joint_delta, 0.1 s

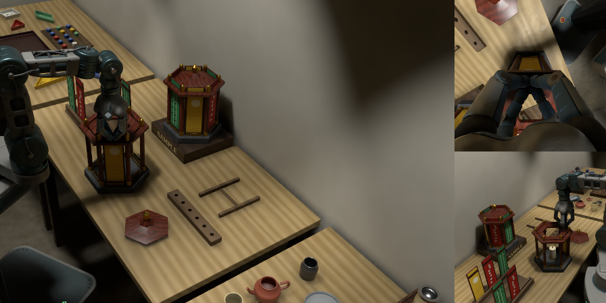R joints 97 -60 -10 116 0 75 -112, 260 -327 249, -1 1 -100, 25 97 0, 6, tips 0 -12 156, 11 0 156, 0 13 156, -13 0 156. Torso joints 577. Base. Camera -892 -1194 1269, 74 29 -60, 42 -90 8

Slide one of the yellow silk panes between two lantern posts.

R501499500504500496500494t500518489i468502475m499467475r531502477 B500500500
